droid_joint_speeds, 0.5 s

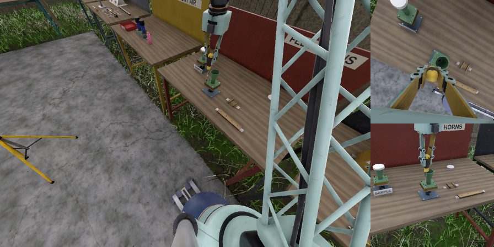R joints -30 41 77 -2 60 39, 818 451 267, 5 -1 -100, -14 -99 0, 31. Torso joints 143. Camera 43 242 710, 49 25 -84, 45 -89 0

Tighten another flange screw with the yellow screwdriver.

[0.03, -0.09, 0.17, 0.10, -0.09, -1.55, 1.00, 0.000]
